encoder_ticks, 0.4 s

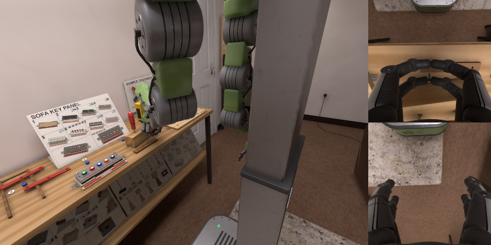R joints 94 -12 -1 78 158 77 65, 66 -423 609, 0 0 -100, 100 -1 0, 126, tips 18 -74 147, 18 74 147, -18 74 147, -18 -74 147. L joints -28 11 39 49 137 126 73, 507 -39 877, -3 -1 -100, 3 100 -1, 0, tips 18 8 130, 18 -5 130, -18 -10 131, -18 9 131. Torso joints 762. Base. Camera -181 475 1330, 60 -68 -43, -78 -62 -9
3115,1911,2037,2939,3849,2920,2788,126,18,-74,147,18,74,147,-18,74,147,-18,-74,147,1727,2174,2497,2604,3608,3477,2873,0,18,8,130,18,-5,130,-18,-10,131,-18,9,131,762,0,0,2048

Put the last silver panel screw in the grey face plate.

3115,1918,2018,2953,3848,2924,2787,126,18,-74,147,18,74,147,-18,74,147,-18,-74,147,1793,1972,2730,2610,3554,3545,2468,0,18,7,129,18,-3,129,-18,-5,129,-18,5,129,761,0,0,2048
